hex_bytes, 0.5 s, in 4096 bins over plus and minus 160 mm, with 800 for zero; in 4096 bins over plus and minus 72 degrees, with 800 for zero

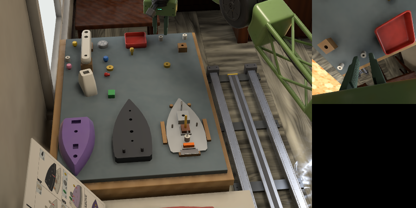R 11 1011 1567, 0 100 0, -99 0 17, 27. Base. Camera 1054, 0 65 76, 100 0 0

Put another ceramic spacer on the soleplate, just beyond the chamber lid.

8147F2940800800800BE6800800800
